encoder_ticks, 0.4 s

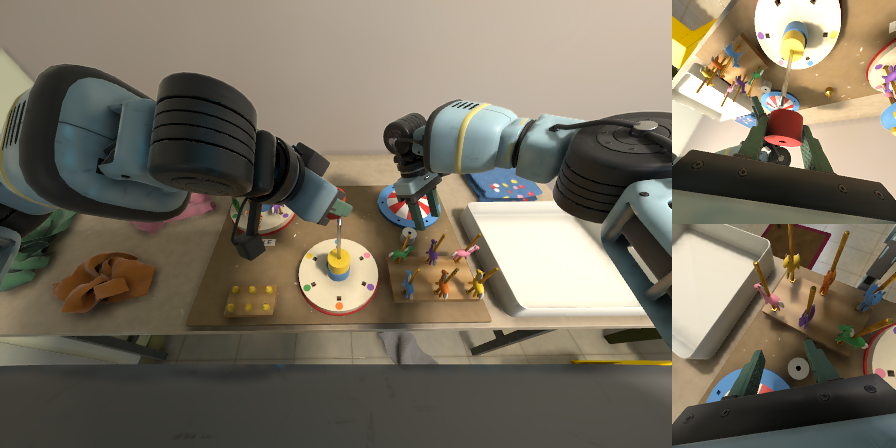R joints 117 17 -114 62 -75 106 -1, 530 -226 112, -44 -38 -82, -67 74 2, 55. L joints 112 31 -73 130 67 -79 55, 429 5 276, 45 -45 -77, 70 71 -1, 43. Torso joints 431. Base. Head 0 51. Camera 176 0 535, 62 0 -78, 0 -100 0
3384,2240,749,2753,1196,3260,2039,55,3317,2400,1216,3527,2807,1146,2669,43,431,0,0,2048,2048,2634

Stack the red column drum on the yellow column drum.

3283,2126,756,2474,1256,3310,2099,55,3325,2370,1217,3511,2806,1138,2679,30,431,0,0,2048,2048,2633
